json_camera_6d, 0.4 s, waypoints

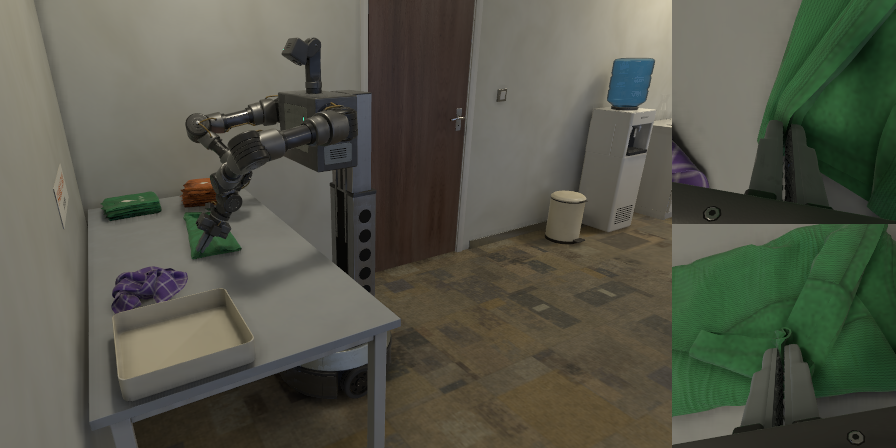R -524 -43 1940, -55 84 -5, -47 -25 85, 4. L -484 87 1607, -53 83 16, 74 36 57, 4. Base. Camera 1454, -2 -93 -36
{"right": {"position": [-0.524, -0.043, 1.940], "rotation": [-0.695, -0.489, -0.527, -0.467, -0.250, 0.848], "gripper": 0.004}, "left": {"position": [-0.484, 0.087, 1.607], "rotation": [-0.416, -0.416, 0.808, 0.740, 0.361, 0.567], "gripper": 0.004}, "base": [0.000, 0.000, 0.000]}

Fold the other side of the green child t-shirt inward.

{"right": {"position": [-0.540, -0.082, 1.919], "rotation": [-0.705, -0.442, -0.554, -0.483, -0.272, 0.832], "gripper": 0.006}, "left": {"position": [-0.484, 0.087, 1.607], "rotation": [-0.417, -0.416, 0.808, 0.740, 0.361, 0.567], "gripper": 0.006}, "base": [0.000, 0.000, 0.000]}
